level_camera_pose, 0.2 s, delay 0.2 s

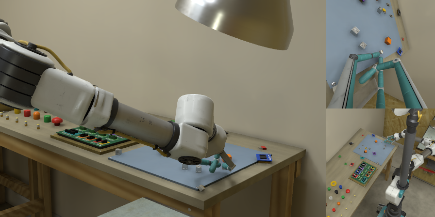R 161 389 1087, 32 62 72, 92 -39 -7, 29, tips 0 -9 200, -38 -22 123, -7 5 199. Base. Camera 418, 0 22 98, 100 -2 0
R540597522532562572592461493029t500500500i500500500m500500500 B500500500

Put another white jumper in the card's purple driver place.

R540597522532562572592461493039t500492500m493503500
